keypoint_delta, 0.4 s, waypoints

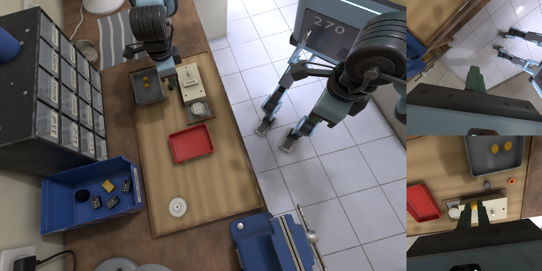R -149 533 388, 0 100 -1, -28 1 96, 15. L 220 447 202, 0 100 -1, 58 0 81, 0. Base. Camera 1532, -9 93 35, 100 9 0

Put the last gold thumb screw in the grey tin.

R435502507473500507523500493 L500500500502499504497499496 B500500500
